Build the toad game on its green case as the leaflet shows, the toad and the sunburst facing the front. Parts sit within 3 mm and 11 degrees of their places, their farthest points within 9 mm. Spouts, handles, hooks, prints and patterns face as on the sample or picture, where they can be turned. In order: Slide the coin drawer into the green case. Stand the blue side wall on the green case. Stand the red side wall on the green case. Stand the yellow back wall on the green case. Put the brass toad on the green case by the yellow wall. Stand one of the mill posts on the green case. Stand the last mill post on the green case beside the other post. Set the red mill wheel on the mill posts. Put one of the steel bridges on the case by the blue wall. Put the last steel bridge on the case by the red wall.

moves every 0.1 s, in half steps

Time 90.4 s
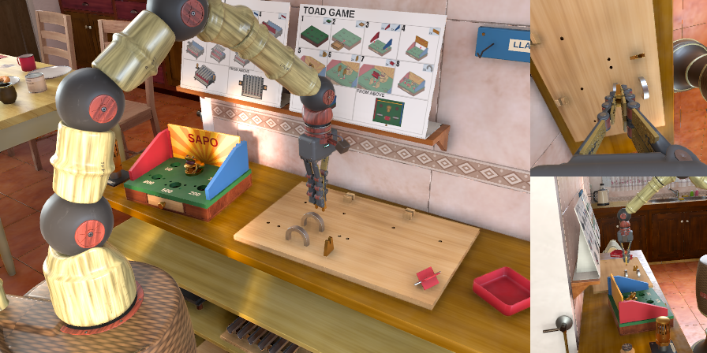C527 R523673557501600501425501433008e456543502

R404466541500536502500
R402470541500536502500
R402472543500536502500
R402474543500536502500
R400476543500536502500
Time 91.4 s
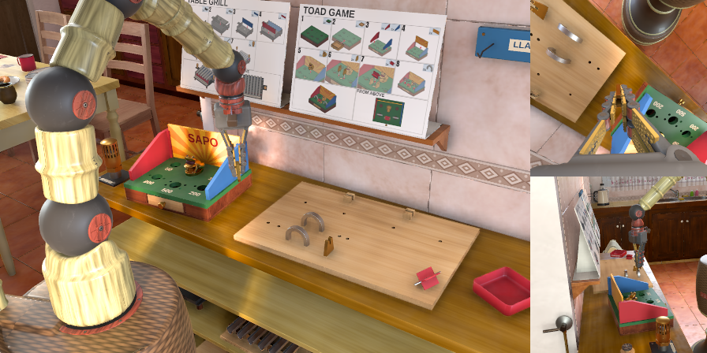C527 R471662581501600500400501495008e429534504

R401494551502536502500
R403500553502538502500
R405506553500538502500
R409516555500536502500
R413526558502534500500
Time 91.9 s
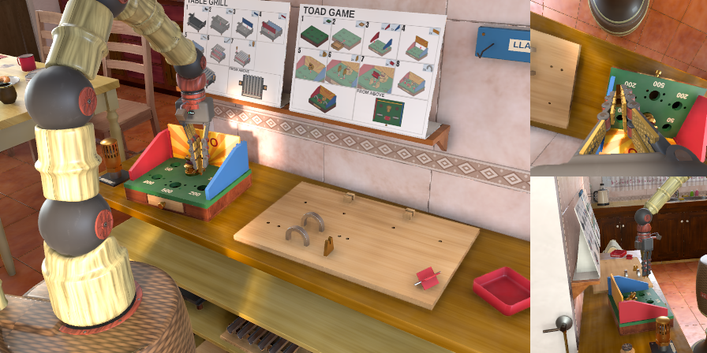C527 R445663596501600500404501529008e421536512

R421536556502534500500
R433544553502530502500
R452548542502520502500
R470546531502510502500
R487534515
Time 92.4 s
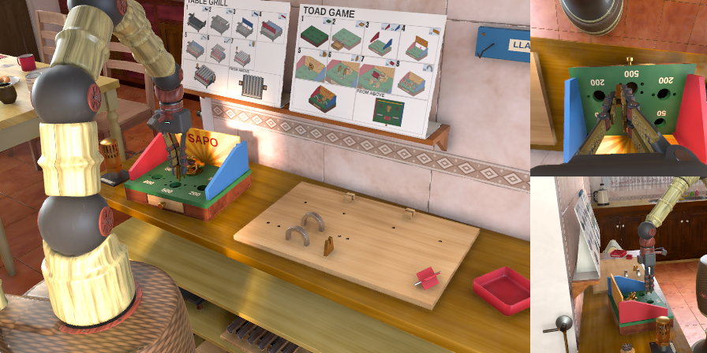C527 R429674608501600500413501549008e416544525

R498522502
R502508498502500500500
hold
hold
hold
hold
